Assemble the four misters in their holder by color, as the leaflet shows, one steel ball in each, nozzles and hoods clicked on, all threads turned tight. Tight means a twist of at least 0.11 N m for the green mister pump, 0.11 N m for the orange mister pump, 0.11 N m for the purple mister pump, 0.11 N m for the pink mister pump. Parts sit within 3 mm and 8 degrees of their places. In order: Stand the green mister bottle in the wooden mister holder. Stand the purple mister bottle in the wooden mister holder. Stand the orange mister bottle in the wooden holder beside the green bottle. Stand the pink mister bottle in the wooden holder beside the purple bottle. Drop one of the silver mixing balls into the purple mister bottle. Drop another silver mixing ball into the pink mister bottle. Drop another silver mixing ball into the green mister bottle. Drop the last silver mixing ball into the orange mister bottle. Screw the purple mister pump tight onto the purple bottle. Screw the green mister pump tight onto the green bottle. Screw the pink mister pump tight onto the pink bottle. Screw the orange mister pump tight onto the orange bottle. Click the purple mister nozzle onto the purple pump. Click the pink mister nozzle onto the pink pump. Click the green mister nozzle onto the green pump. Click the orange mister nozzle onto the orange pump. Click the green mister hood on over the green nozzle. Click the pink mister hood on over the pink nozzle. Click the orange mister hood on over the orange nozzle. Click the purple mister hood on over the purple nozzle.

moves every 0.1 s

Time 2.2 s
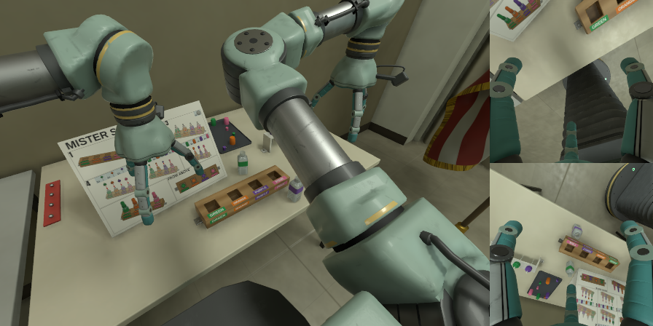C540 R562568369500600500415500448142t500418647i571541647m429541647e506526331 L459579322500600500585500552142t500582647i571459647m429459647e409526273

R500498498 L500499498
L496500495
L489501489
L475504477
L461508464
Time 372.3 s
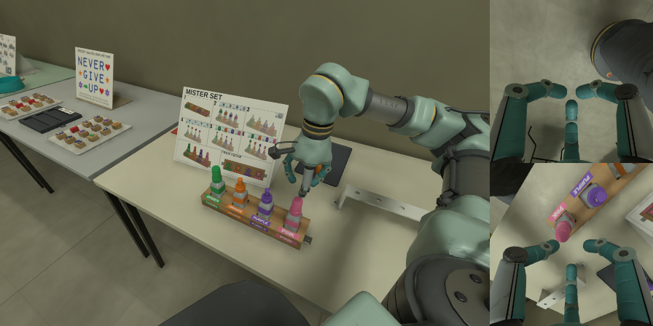C540 R539597342499600499527502596040t500472647i524514646m475515647e605556325 L392593266500600500594500535015t500516632i514492632m486492632e362551205

R539521562500523500500
R541528565501523500500
R541530565501524500500
R541530564501524499500
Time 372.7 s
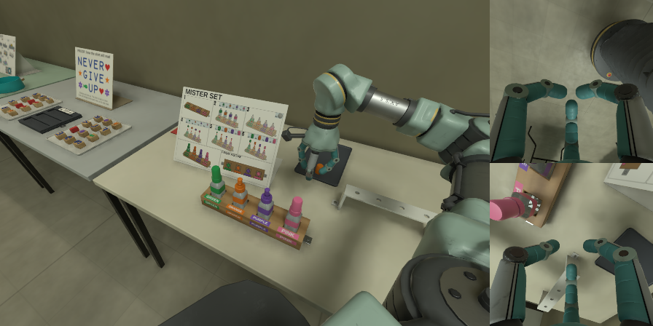C540 R552605363499600498551502586041t500472647i524514646m475515647e608558322 L392593266500600500594500535015t500516632i514492632m486492632e362551205

R540530564501524499500
R539530564501524499500
R539530564502524499500
R537530561502523499500
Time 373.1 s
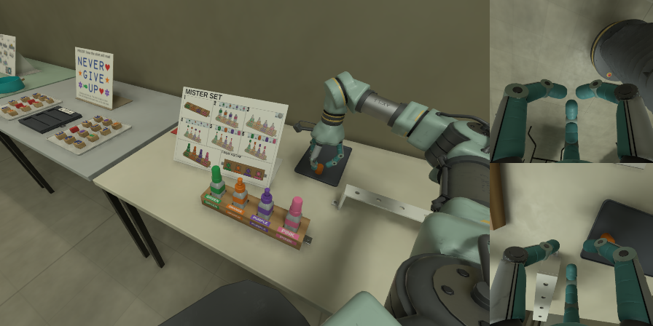C540 R565615384499600498572502569041t500472647i524514646m475515647e604561326 L392593266500600500593500535015t500516632i514492632m486492632e362551205

R534530555502521499500
R526529543501517500500
R517527529501513500500
R509520515501508500500
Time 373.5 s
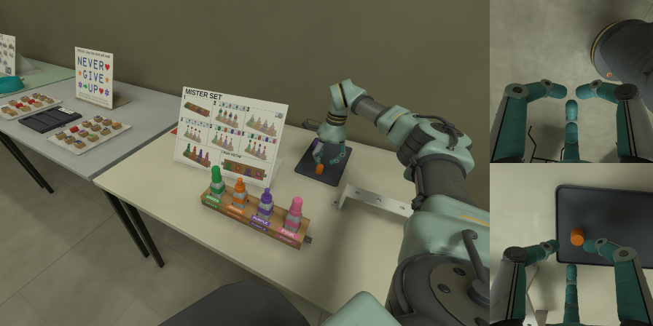C540 R574625400498600498585502552041t500472647i524514646m475515647e595565332 L392593266500600500594500535015t500516632i514492632m486492632e362551205

R503511506
hold
R499500499
hold
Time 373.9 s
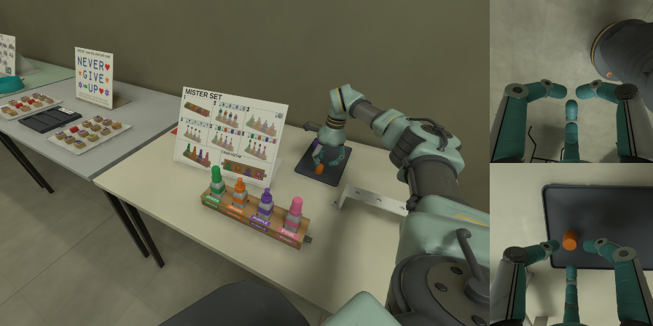C540 R575628401499600499587502549041t500472647i524514646m475515647e593567333 L392593266500600500594500535015t500516632i514492632m486492632e362551205

hold
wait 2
R499497499
hold
hold
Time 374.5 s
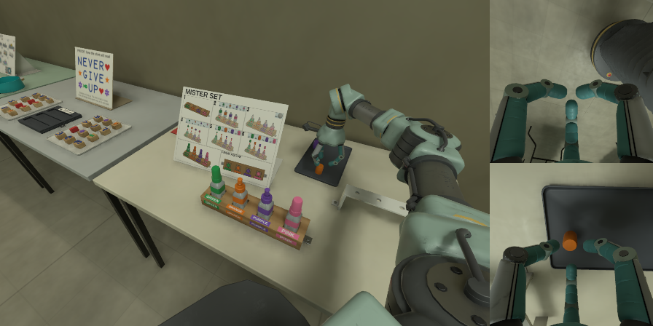C540 R575628402499600499587502549041t500472647i524514646m475515647e593567333 L392593266500600500593500535015t500516632i514492632m486492632e362551205

R499498498
hold
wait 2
R498507499500500499500
R496515498
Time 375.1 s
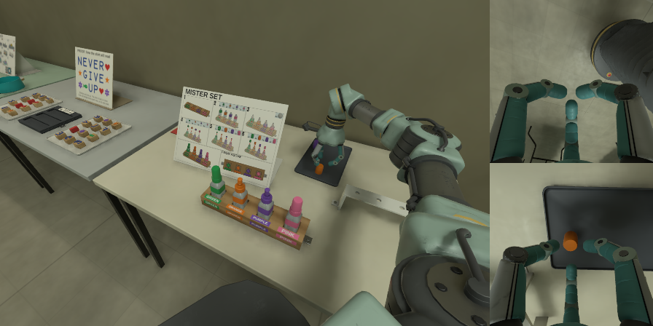C540 R575628401499600500587501549041t500472647i524514646m475515647e593567333 L392593266500600500594500535015t500516632i514492632m486492632e362551205

R496522498
R498522498501500499500
R500515499
hold
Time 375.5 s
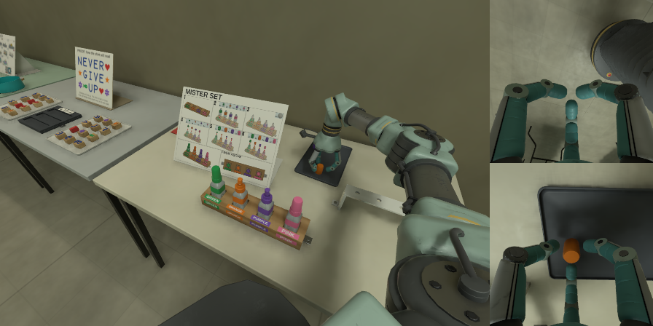C540 R574636401500600500587500549041t500472647i524514646m475515647e592570333 L392593266500600500594500535015t500516632i514492632m486492632e362551205

hold
hold
Rt500504500i497498500m503498500
Rt500511500i490494500m510494500
Rt500503499i497498499m504497499
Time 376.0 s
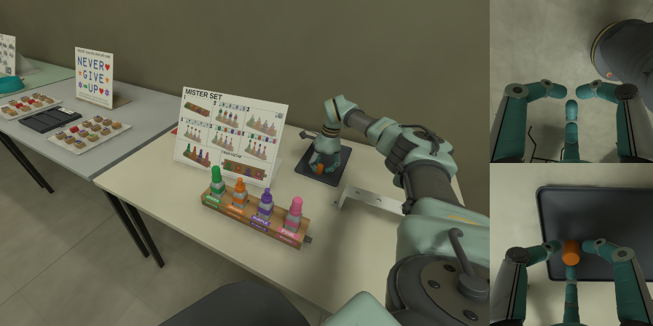C540 R574636401500600500587500549033t500476647i521512646m478513647e592570333 L392593266500600500594500535015t500516632i514492632m486492632e362551205

Rt500502500i499499500m502499500
Rt500502500i498499500m502499500
Rt500506499i494497498m506497498
Rt500502500i498499500m502499500
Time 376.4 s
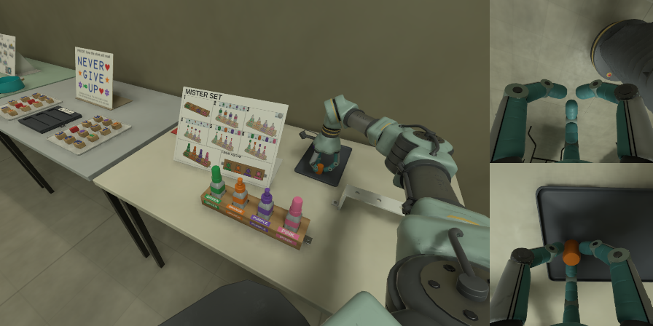C540 R574636401500600500587500549024t500480646i518510646m483510646e592570333 L392593266500600500593500535015t500516632i514492632m486492632e362551205

hold
Rt500504498i495497498m506497497
Rt500509496i489494495m511493494
Rt500510495i487493493m513492493
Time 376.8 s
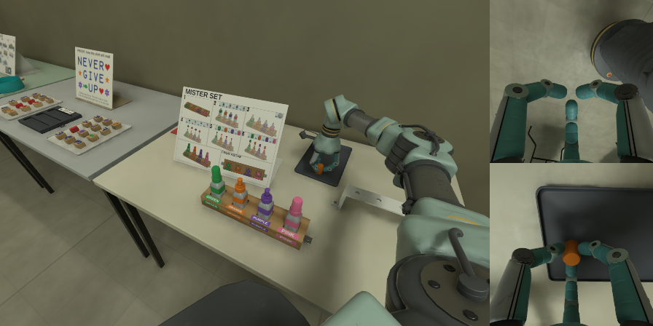C540 R574636401500600500587500549022t500481646i517510646m484510646e592570333 L392593266500600500593500535015t500516632i514492632m486492632e362551205

R499493498i488493494m512493494
R499484497t500509496
R496469492
R491456485
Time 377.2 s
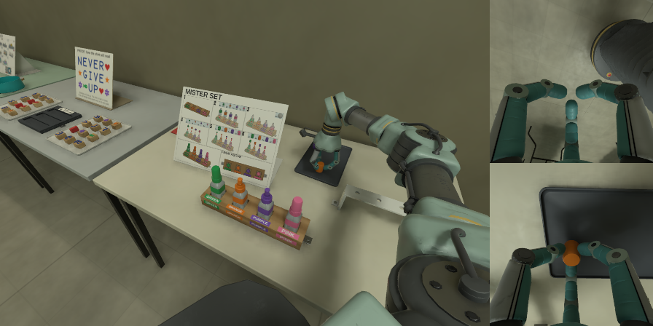C540 R574633401500600500587500549021t500482645i516509645m484509645e593569333 L392593266500600500593500535015t500516632i514492632m486492632e362551205

R480451470
R469452456
R458460445500498500500
R450466443499495500500
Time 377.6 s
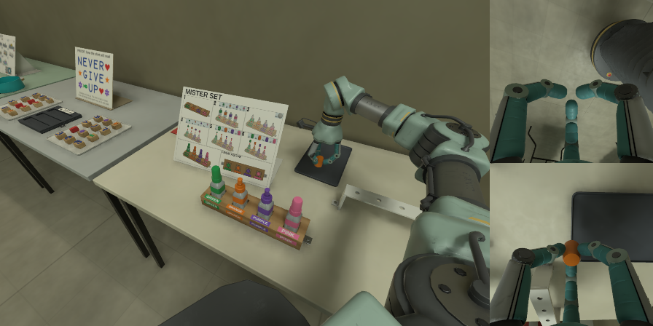C540 R566618390500600501587499549021t500482645i516509645m484509645e601562328 L392593266500600500594500535015t500516632i514492632m486492632e362551205

R442471447499491500500
R435472453499487500500
R430472460499485500500
R427472465499484500500
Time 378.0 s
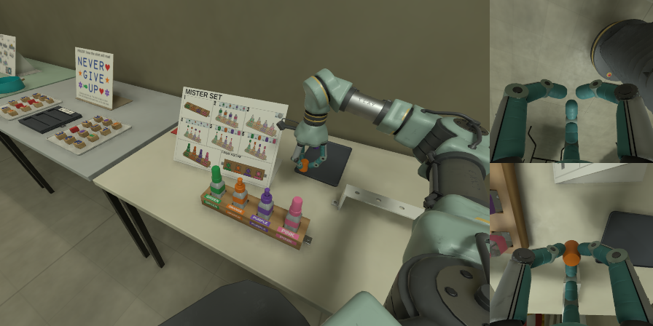C540 R546609374501600501580499560021t500482645i516509645m484509645e600560330 L392593266500600500593500535015t500516632i514492632m486492632e362551205

R427472469499484500500
R427472471500484500500
R428473472500485501500e446492526
R429475473500485501500e442493525
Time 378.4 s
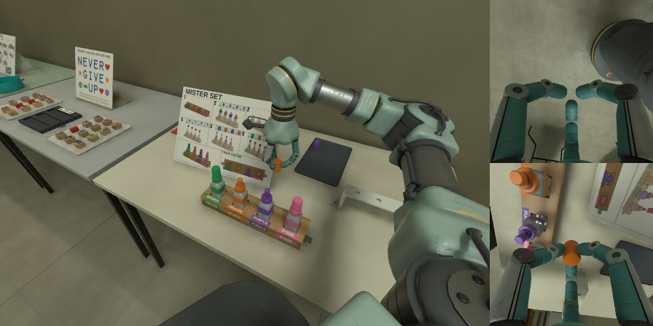C540 R522600365501600501568499573021t500482645i516509645m484509645e585557338 L392593266500600499594500535015t500516632i514492632m486492632e362551205

R431482474499486501500
R437491476499487500500
R453503482500490500500
R472512488500493500500
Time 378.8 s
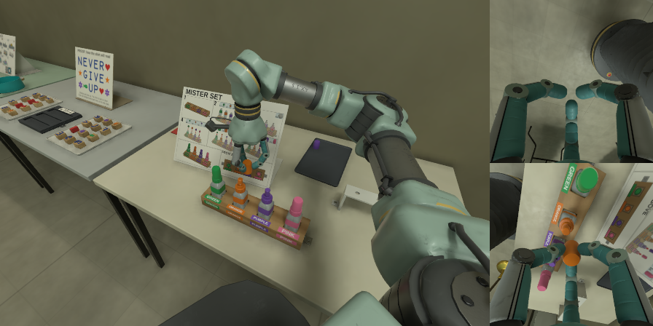C540 R502596357501600500557500582021t500482645i516509645m484509645e568556344 L392593266500600500594500535015t500516632i514492632m486492632e363551205

R488513494
hold
hold
hold
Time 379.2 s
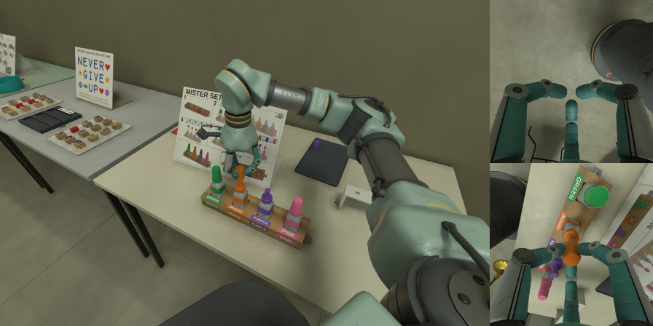C540 R498600356500600500554500584021t500482645i516509645m484509645e565558345 L392593266500600500594500535015t500516632i514492632m486492632e362551205

hold
hold
Ri489492494m512494494
R502499500
hold
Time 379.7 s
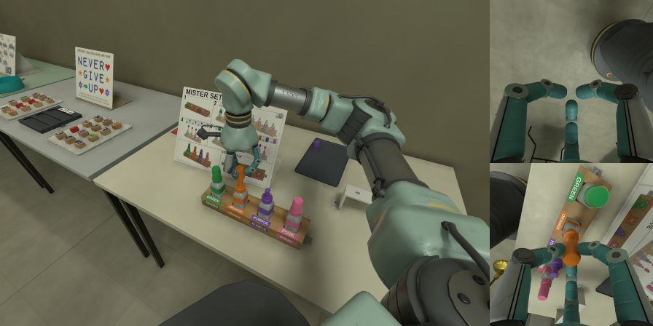C540 R498600356500600500554500584021t500482645i516509645m484510645e566558345 L392593266500600500593500535015t500516632i514492632m486492632e362551205

hold
hold
R501499499
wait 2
R500505499t500518491i477486485m523487486
R500511498t500530481i464479469m536480470
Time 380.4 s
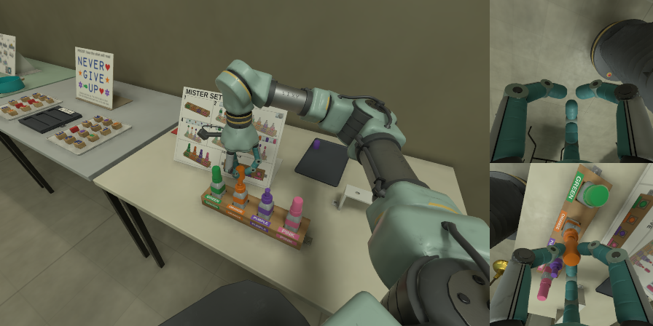C540 R499601356500600500554500584020t500482645i516508645m485509645e566559345 L392593266500600500594500535015t500516632i514492632m486492632e362551205

R500519498t500535475i460477460m540477461
R500523498t500534476i460478462m539477463
R501524499t500532477i461478463m537477465
R501522499t500531478i461478464
